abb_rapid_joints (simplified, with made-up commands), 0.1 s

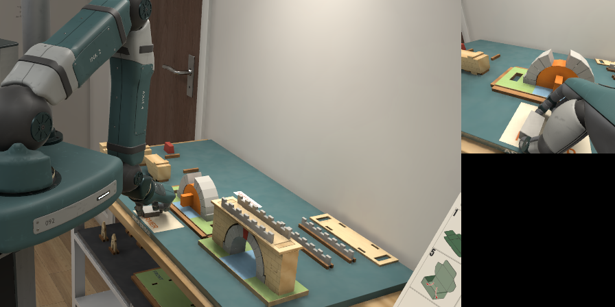R joints -92 56 129 -54 49, 4 476 33, -47 32 -82, 57 82 0, 22, tips 15 20 124, 15 72 126, 7 44 69. Torso joints 731. Base. Camera 830 -726 732, -43 83 -35, 87 48 7
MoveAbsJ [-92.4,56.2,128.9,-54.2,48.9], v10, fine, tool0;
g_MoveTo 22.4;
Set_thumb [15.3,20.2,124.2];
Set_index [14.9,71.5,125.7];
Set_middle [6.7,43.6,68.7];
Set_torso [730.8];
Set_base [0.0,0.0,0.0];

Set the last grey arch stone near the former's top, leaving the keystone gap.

MoveAbsJ [-92.9,53.2,127.6,-45.4,40.1], v400, fine, tool0;
g_MoveTo 7.9;
Set_thumb [15.0,24.6,123.6];
Set_index [14.9,67.0,124.5];
Set_middle [6.7,43.6,69.3];
